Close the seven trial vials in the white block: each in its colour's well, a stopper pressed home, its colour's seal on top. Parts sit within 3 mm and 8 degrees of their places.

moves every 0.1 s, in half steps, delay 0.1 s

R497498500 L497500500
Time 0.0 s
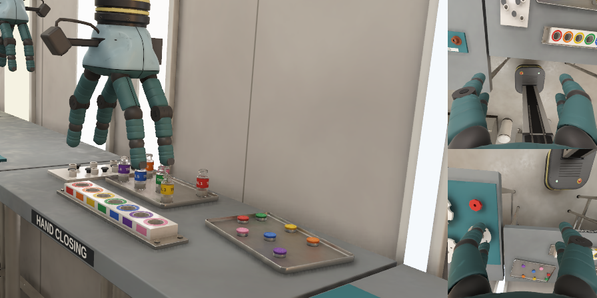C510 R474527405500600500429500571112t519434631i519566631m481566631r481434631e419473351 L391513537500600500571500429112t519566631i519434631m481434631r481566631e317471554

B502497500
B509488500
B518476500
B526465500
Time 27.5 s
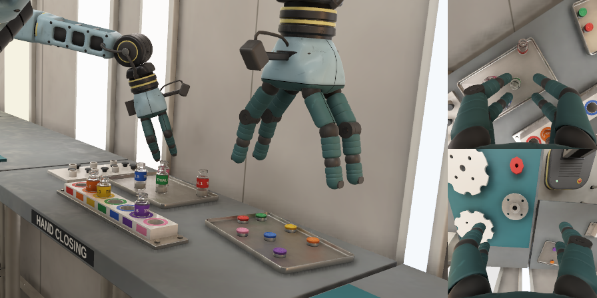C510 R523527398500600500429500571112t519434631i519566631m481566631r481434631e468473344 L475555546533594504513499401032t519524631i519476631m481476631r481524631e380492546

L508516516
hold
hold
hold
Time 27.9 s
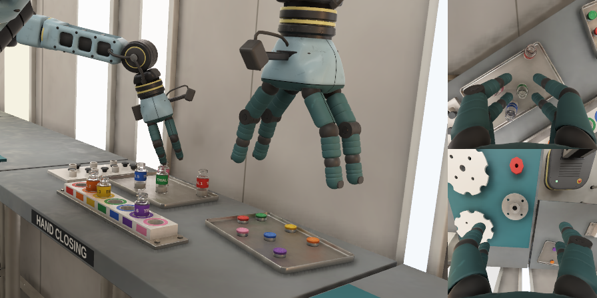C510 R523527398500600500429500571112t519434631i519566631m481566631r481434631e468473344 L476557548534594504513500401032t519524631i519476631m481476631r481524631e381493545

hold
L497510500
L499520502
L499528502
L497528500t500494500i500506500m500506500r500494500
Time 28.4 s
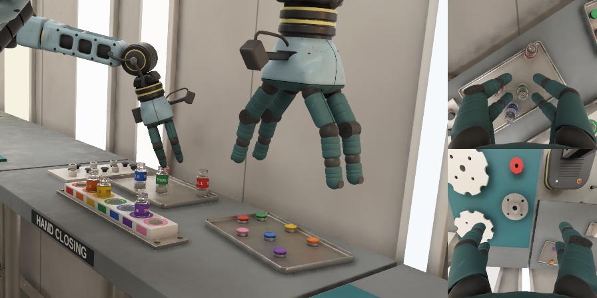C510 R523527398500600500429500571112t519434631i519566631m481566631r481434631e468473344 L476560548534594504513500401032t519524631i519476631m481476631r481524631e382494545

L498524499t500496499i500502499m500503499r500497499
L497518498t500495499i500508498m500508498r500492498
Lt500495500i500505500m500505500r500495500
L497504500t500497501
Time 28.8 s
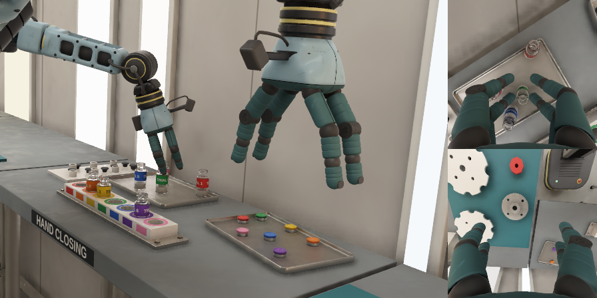C510 R523527398500600500429500571112t519434631i519566631m481566631r481434631e468473344 L476563548534594504513500401020t519518630i519482630m481482630r481518630e382496545

Lt500497501i500503501m500503501r500497501
Lt500496500i500504500m500504500r500499500
Lt500499500i500501500m500501500
Lt500497499i500505498m500506498r500494498
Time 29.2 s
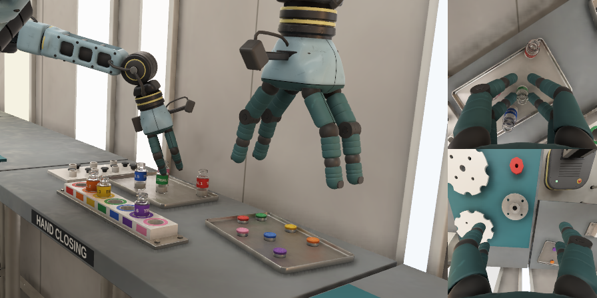C510 R523527398500600500429500571112t519434631i519566631m481566631r481434631e468473344 L476564548534594505513500401012t519514631i519486631m481484631r481517631e382496545

Lt500495497i500509496m500511496r500488496
Lt500493497i500511496m500513495r500486495
Lr500487495
Li500504498
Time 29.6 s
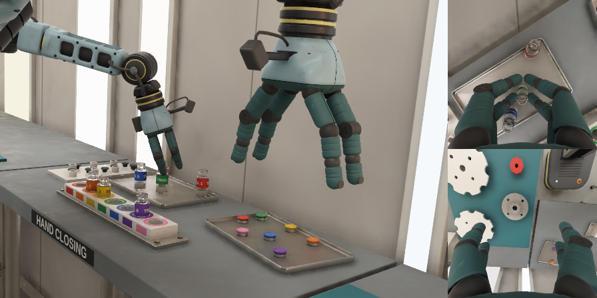C510 R523527398500600500429500571112t519434631i519566631m481566631r481434631e468473344 L476564548534594504513500401000t519509628i519494627m481485631r481515631e382496545

hold
L497490500t500504502i500493503m500504499r500496499
L495480496i500494503
L488464479t500503501i500496502m500506498r500494498
L479454455t500497499i500504498m500511496r500489496
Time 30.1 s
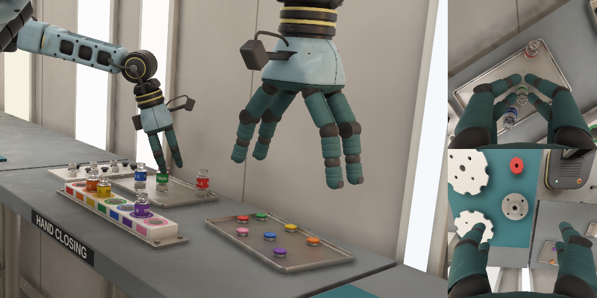C510 R523527398500600500429500571112t519434631i519566631m481566631r481434631e468473344 L476561547534594505513500401006t519512630i519490630m481484631r481516631e382495545

L467452421t500496498i500507497m500513495r500487495e477464511
L456458395t500496498i500506497e481462508
L449468375
L443478368
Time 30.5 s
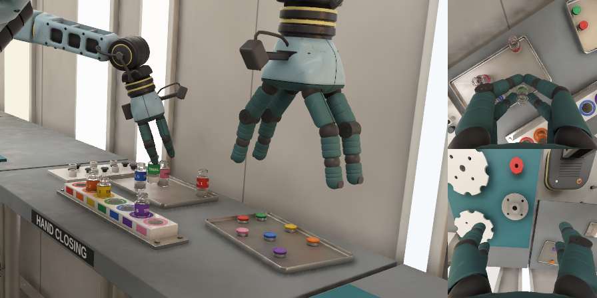C510 R523527398500600500429500571112t519434631i519566631m481566631r481434631e468473344 L471555533535594505513500401000t519508628i519495627m481485631r481515631e378489547

L443488365t500502501i500498501m500508497r500492497
L445496367t500505502i500494503m500504499r500496499
L449506380t500503501i500496502m500506498r500494498
L458514399t500498499i500502499m500511496r500489496
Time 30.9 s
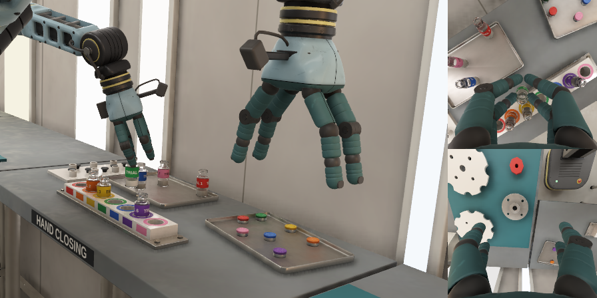C510 R523527398500600500429500571112t519434631i519566631m481566631r481434631e468474344 L462553512535594505513501401004t519512630i519491629m481484631r481516631e378487546

L470518433t500496498i500506497m500513495r500487495
L482518464
L491512486i500503498
hold
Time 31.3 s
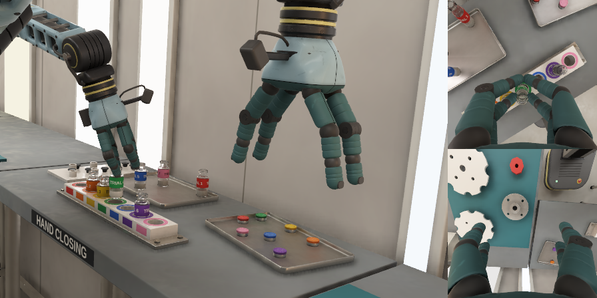C510 R523527398500600500429500571112t519434631i519566631m481566631r481434631e468474344 L459556504534594505513500401000t519509628i519495627m481485631r481515631e380487546

Li500501499
Lt500504502i500493503m500504499r500496499
Lt500503502i500495502m500506498r500494498
Lt500499500i500501500m500511496r500489496
L499502502t500496499i500505498m500513495r500487495
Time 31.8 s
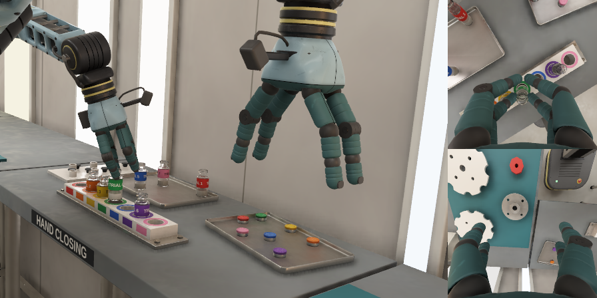C510 R523527398500600500429500571112t519434631i519566631m481566631r481434631e468474344 L459556503534594505513500401004t519511630i519491629m481485631r481515631e380488546

L499504502t500496498
L500510500t500498499
L498518499m500512495r500488495
L497524500t500502501i500498501m500508497r500492497
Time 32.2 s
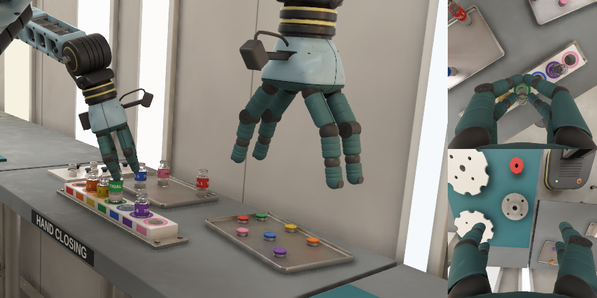C510 R523527398500600500429500571112t519434631i519566631m481566631r481434631e468474344 L459558504534594504513500401000t519508628i519494627m481485631r481515631e381488545

L497526500t500505501i500494502m500504498r500496498
L497524500t500505502m500503499r500497499
L497518500t500506501i500492502m500500499r500500499
L497512500t500507501i500491502m500497500r500503500
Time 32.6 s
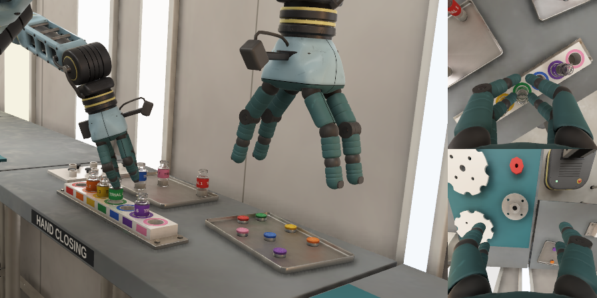C510 R523527398500600500429500571112t519434631i519566631m481566631r481434631e468474344 L459562504534594505513500401008t519513630i519489629m481484631r481516631e381490545

Lt500506501i500492502m500497500r500503500
Lm500497500r500503500
hold
Lm500499500
hold
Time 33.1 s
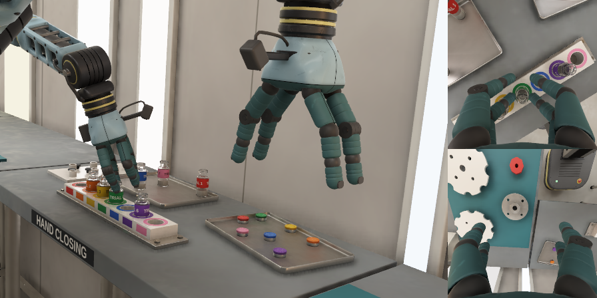C510 R523527398500600500429500571112t519434631i519566631m481566631r481434631e468474344 L459563504534594505513500401022t519519631i519481631m481480631r481520631e381491545

L497496500
L497484500
L497466508t500505500i500495500m500496500r500504500e493478502
L499452534500500497500
L502444564501500496500m500496500
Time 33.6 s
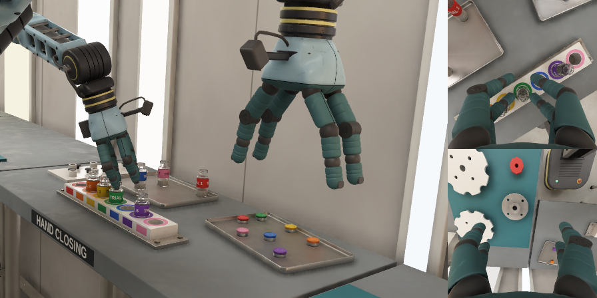C510 R523527398500600500429500571112t519434631i519566631m481566631r481434631e468473344 L459559505534594505513500401028t519523631i519478631m481478631r481522631e380488546

L506452596500500493500
L506464616500500493500
L507478628502500491500
L508488630502500491500
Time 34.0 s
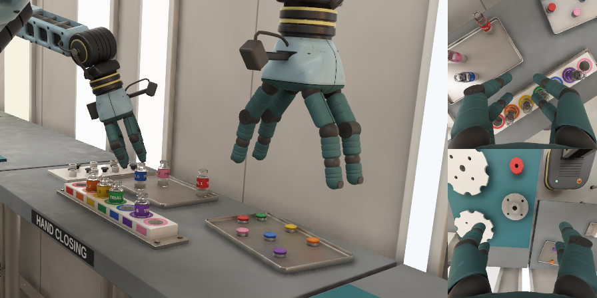C510 R523527398500600500429500571112t519434631i519566631m481566631r481434631e468473344 L461553522538593504513499401032t519524631i519476631m481476631r481524631e371487549

L507498632503500492500
L507504632503500492500
L505514621502500494500
L503520607502500494500
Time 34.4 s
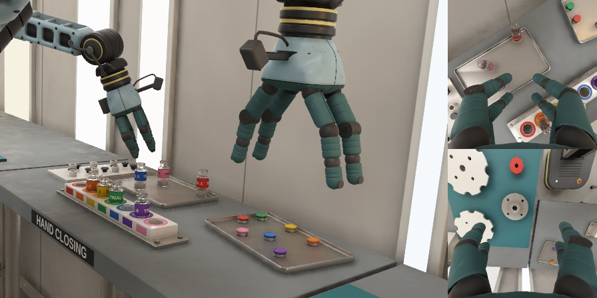C510 R523527398500600500429500571112t519434631i519566631m481566631r481434631e468473344 L463553542541591505513500401032t519524631i519476631m481476631r481524631e365489551

L501524576502500494500
L499526544
L498518519
hold
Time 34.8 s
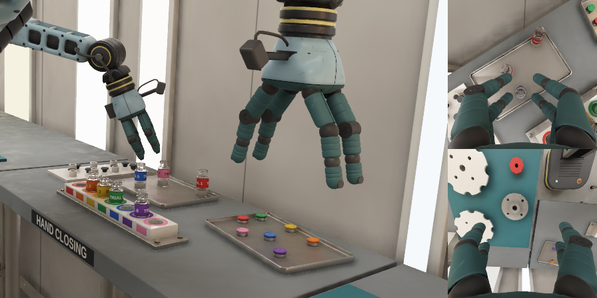C510 R523527398500600500429500571112t519434631i519566631m481566631r481434631e468473344 L463557552543590505513500401032t519524631i519476631m481476631r481524631e364492551

hold
hold
hold
L497510500
L500520500
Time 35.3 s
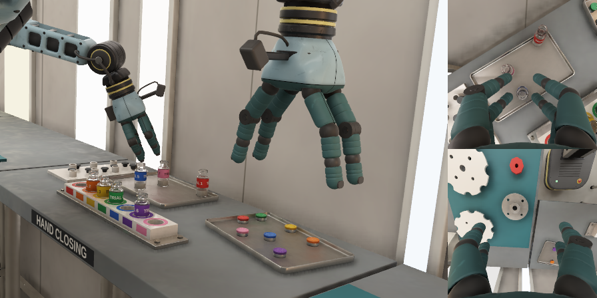C510 R523527398500600500429500571112t519434631i519566631m481566631r481434631e468473344 L463557552543590506513500401032t519524631i519476631m481476631r481524631e364492551

L500528500
L499528502t500494500i500506500m500506500r500495500
L497522500i500505500m500505500r500496500
L497516500t500496499i500507498m500507498r500493498
